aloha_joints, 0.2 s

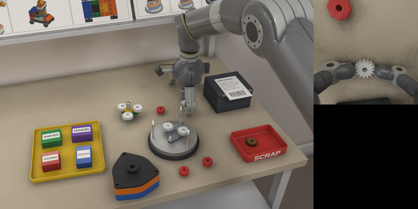R joints -15 57 -7 64 -13 70 -7, 752 138 803, 0 0 -100, 100 -8 1, 29, tips 0 -28 157, 30 120 161, 0 24 159, -30 120 161. Torso joints 682. Base. Camera -134 397 1514, 78 -14 -61, -18 -98 0
[-0.265, 0.998, -0.126, 1.110, -0.218, 1.218, -0.118, 0.19, 0.000, -0.028, 0.157, 0.030, 0.120, 0.161, 0.000, 0.024, 0.159, -0.030, 0.120, 0.161, 0.682, 0.000, 0.000, 0.000]

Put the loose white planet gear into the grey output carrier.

[-0.264, 1.001, -0.125, 1.109, -0.219, 1.222, -0.120, 0.09, 0.000, -0.026, 0.156, 0.030, 0.113, 0.166, 0.000, 0.021, 0.158, -0.030, 0.113, 0.166, 0.682, 0.000, 0.000, 0.000]
